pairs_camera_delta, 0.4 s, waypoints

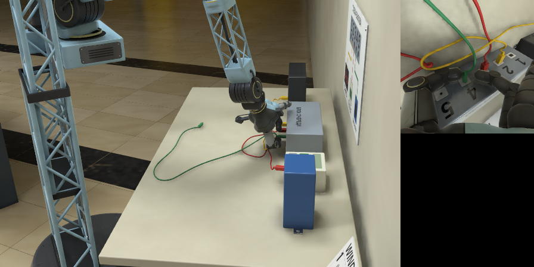R 278 9 1789, 49 52 70, 16 -84 52, 23, tips 0 -22 158, 30 125 157, 0 24 159, -30 125 157. Base. Camera 1579, -5 -91 -41

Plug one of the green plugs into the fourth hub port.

position x=+0 y=+0 z=+0 rotation rx=-0.1 ry=-0.1 rz=+0.0 grip=-1 thumb thumb_x=+0 thumb_y=-1 thumb_z=+0 index index_x=+0 index_y=+0 index_z=+0 middle middle_x=+0 middle_y=-3 middle_z=+1 ring ring_x=+0 ring_y=+0 ring_z=+1 | base forward=+0 left=+0 turn_left=+0.0
